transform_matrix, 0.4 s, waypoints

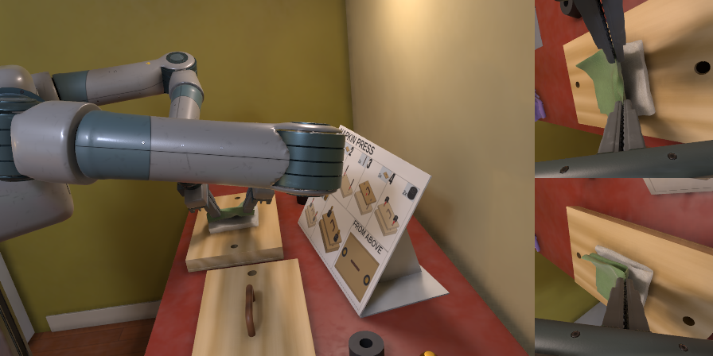R 538 -32 89, -2 63 -78, -43 -71 -56, 3. L 460 14 90, 39 42 -82, -43 -71 -56, 3. Base. Camera 77 -953 565, 47 81 -36, 83 -54 -14
right matrix: 0.902 -0.430 -0.024 0.538 -0.321 -0.709 0.628 -0.032 -0.287 -0.559 -0.778 0.089; gripper: 0.003
left matrix: 0.815 -0.426 0.392 0.460 -0.571 -0.707 0.418 0.014 0.099 -0.565 -0.819 0.090; gripper: 0.003
base: 0.000 0.000 0.000

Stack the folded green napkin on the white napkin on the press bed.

right matrix: 0.924 -0.380 0.035 0.529 -0.284 -0.624 0.728 -0.046 -0.255 -0.683 -0.684 0.074; gripper: 0.004
left matrix: 0.808 -0.376 0.454 0.451 -0.583 -0.626 0.518 -0.001 0.090 -0.683 -0.725 0.074; gripper: 0.000
